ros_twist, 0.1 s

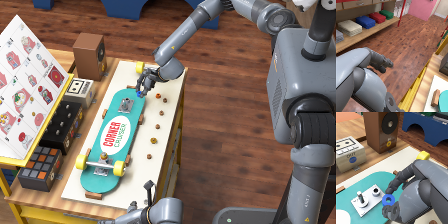R 583 -312 123, 42 27 -86, 36 -93 -11, 9, tips 16 29 123, 25 64 125, 6 45 64, -14 43 57. L 590 289 165, 38 -61 -69, -76 -63 14, 96, tips 17 13 122, 29 -106 123, 6 -107 125, -18 -107 121. Camera 410 936 1313, 3 -69 -72, -100 -6 1

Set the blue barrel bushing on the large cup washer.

right_twist: {linear: {x: 0.106, y: 0.033, z: -0.006}, angular: {x: 0.00, y: 0.00, z: 0.00}}
right_gripper: {position: 0.000}
right_thumb: {thumb_x: 0.000, thumb_y: 0.000, thumb_z: 0.000}
right_index: {index_x: 0.000, index_y: 0.000, index_z: 0.000}
right_middle: {middle_x: 0.000, middle_y: 0.000, middle_z: 0.000}
right_ring: {ring_x: 0.000, ring_y: 0.000, ring_z: 0.000}
left_twist: {linear: {x: 0.000, y: 0.000, z: 0.000}, angular: {x: 0.00, y: 0.00, z: 0.00}}
left_gripper: {position: 0.096}
left_thumb: {thumb_x: 0.000, thumb_y: 0.000, thumb_z: 0.000}
left_index: {index_x: 0.000, index_y: 0.000, index_z: 0.000}
left_middle: {middle_x: 0.000, middle_y: 0.000, middle_z: 0.000}
left_ring: {ring_x: 0.000, ring_y: 0.000, ring_z: 0.000}
